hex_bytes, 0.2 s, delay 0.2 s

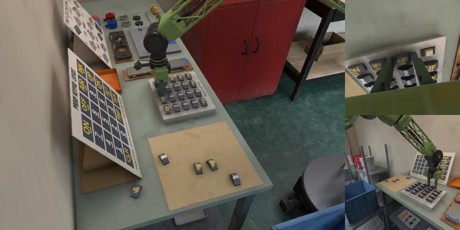R -57 727 876, 0 100 0, -29 0 96, 44. Base. Camera 1613, 0 70 71, 100 0 0

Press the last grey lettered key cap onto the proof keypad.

8018017D8800800800795800800800
